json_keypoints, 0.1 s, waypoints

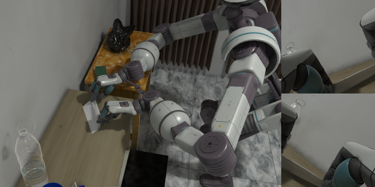R 775 255 743, 50 38 -78, 69 38 62, 0, tips 21 44 154, 26 61 154, 9 56 79. L 698 395 744, 58 22 -78, -68 -39 -62, 0, tips 21 -46 154, 25 -65 155, 9 -56 78. Camera 421 1362 1804, 8 -75 -66, -98 -16 6
{"right": {"points": [715.9, 209.5, 836.7, 768.5, 251.1, 736.7, 782.3, 258.7, 749.1], "thumb": [21.0, 43.7, 154.4], "index": [25.5, 61.3, 154.0], "middle": [8.6, 56.0, 78.8]}, "left": {"points": [628.1, 368.8, 838.0, 691.0, 391.1, 737.8, 704.7, 398.9, 750.2], "thumb": [20.9, -46.3, 154.2], "index": [24.9, -64.8, 155.2], "middle": [8.7, -55.9, 78.4]}}

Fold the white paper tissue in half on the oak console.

{"right": {"points": [682.2, 190.1, 812.2, 734.1, 231.7, 711.8, 748.0, 239.3, 724.1], "thumb": [22.2, 62.2, 148.6], "index": [27.2, 49.0, 148.9], "middle": [8.6, 56.1, 78.8]}, "left": {"points": [593.9, 349.3, 814.2, 656.5, 371.6, 713.8, 670.2, 379.4, 726.1], "thumb": [22.1, -62.4, 149.3], "index": [27.2, -50.6, 150.1], "middle": [8.7, -56.4, 78.8]}}
